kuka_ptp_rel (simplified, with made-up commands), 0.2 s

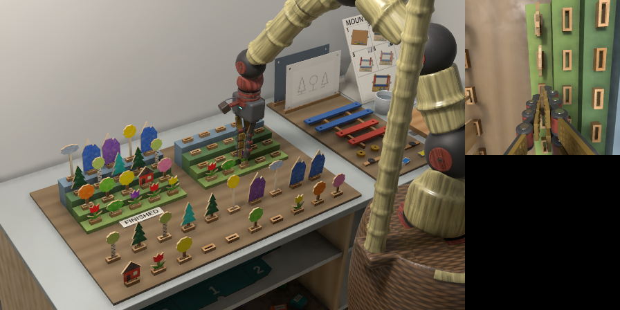R joints -30 29 26 87 1 38 100, 558 301 77, 0 0 -100, 95 32 0, 3. Torso joints 257. Base. Camera -1031 849 1155, 80 -26 -55, -28 -96 4

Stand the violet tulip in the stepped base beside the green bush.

PTP_REL {A1 0.01, A2 0.40, A3 0.23, A4 -0.15, A5 0.01, A6 -0.50, A7 -0.02}
GRIP(0.0)
